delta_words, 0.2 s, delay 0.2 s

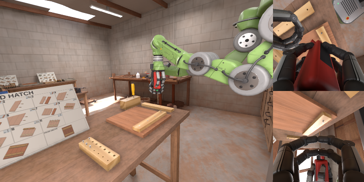R 134 209 864, -10 65 -76, 99 0 -13, 0, tips 18 -8 130, 18 5 130, -18 6 130, -18 -7 130. L 129 138 790, -3 100 4, 31 5 -95, 18, tips 21 16 144, 18 -18 145, -18 -16 145, -18 17 145. Base. Camera 364, -1 21 98, 100 6 0

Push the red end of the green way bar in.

R right 0 tipaway 0t500501499i500497499m500498499r500503499 L left 3 down 2 ccw 17 close 15t497471484i500544471m500543472r499458473 B500500500
